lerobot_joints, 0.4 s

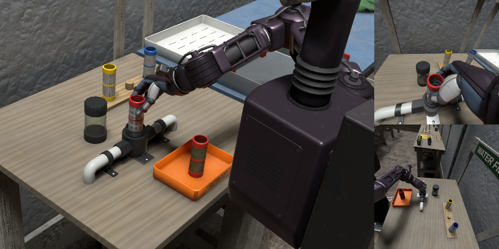R joints 95 40 -106 130 35 -71 137, 485 -25 134, 21 51 -84, 93 -37 1, 30, tips 13 19 104, 18 60 105, 4 61 105, -11 55 102, -23 57 92. Torso joints 606. Camera -293 624 765, 57 -61 -55, -67 -73 11
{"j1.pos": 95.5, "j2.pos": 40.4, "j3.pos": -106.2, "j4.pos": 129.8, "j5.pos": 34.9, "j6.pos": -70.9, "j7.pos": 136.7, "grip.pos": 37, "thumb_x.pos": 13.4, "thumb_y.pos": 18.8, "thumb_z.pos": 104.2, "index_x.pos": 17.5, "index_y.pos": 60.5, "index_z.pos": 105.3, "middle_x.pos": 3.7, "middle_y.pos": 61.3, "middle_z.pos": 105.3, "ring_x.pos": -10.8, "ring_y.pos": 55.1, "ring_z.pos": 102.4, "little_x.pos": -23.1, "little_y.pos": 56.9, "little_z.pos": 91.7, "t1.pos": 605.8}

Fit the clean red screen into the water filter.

{"j1.pos": 93.4, "j2.pos": 40.1, "j3.pos": -107.3, "j4.pos": 129.1, "j5.pos": 31.9, "j6.pos": -70.3, "j7.pos": 137.7, "grip.pos": 18, "thumb_x.pos": 12.6, "thumb_y.pos": 39.8, "thumb_z.pos": 98.2, "index_x.pos": 17.3, "index_y.pos": 47.7, "index_z.pos": 102.3, "middle_x.pos": 4.1, "middle_y.pos": 53.2, "middle_z.pos": 103.1, "ring_x.pos": -10.7, "ring_y.pos": 55.1, "ring_z.pos": 102.3, "little_x.pos": -23.1, "little_y.pos": 56.9, "little_z.pos": 91.7, "t1.pos": 607.8}
